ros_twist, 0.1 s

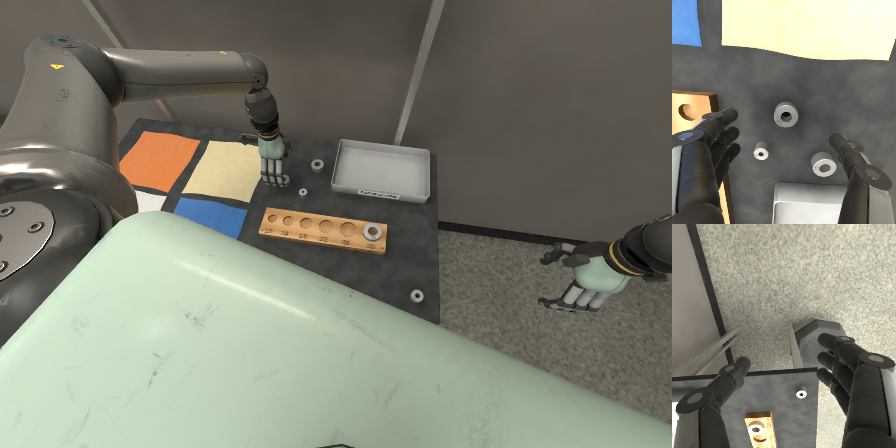R 416 -361 193, -1 0 -100, -97 -24 1, 77, tips 0 -48 145, 23 46 147, 0 47 147, -23 46 147. L 524 401 87, 0 0 -100, 97 23 0, 104, tips 0 62 145, 23 -60 147, 0 -60 147, -23 -60 147. Base. Camera 113 25 736, 41 17 -90, 39 -92 0

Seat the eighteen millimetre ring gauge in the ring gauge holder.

right_twist: {linear: {x: 0.000, y: 0.000, z: 0.000}, angular: {x: 0.00, y: 0.00, z: 0.00}}
right_gripper: {position: 0.077}
right_thumb: {thumb_x: 0.000, thumb_y: 0.000, thumb_z: 0.000}
right_index: {index_x: 0.000, index_y: 0.000, index_z: 0.000}
right_middle: {middle_x: 0.000, middle_y: 0.000, middle_z: 0.000}
right_ring: {ring_x: 0.000, ring_y: 0.000, ring_z: 0.000}
left_twist: {linear: {x: 0.000, y: -0.001, z: -0.076}, angular: {x: 0.00, y: 0.00, z: 0.00}}
left_gripper: {position: 0.090}
left_thumb: {thumb_x: 0.000, thumb_y: -0.017, thumb_z: 0.001}
left_index: {index_x: 0.000, index_y: 0.035, index_z: 0.000}
left_middle: {middle_x: 0.000, middle_y: 0.035, middle_z: 0.000}
left_ring: {ring_x: 0.000, ring_y: 0.035, ring_z: 0.000}
cmd_vel: {linear: {x: 0.000, y: 0.000}, angular: {z: 0.00}}
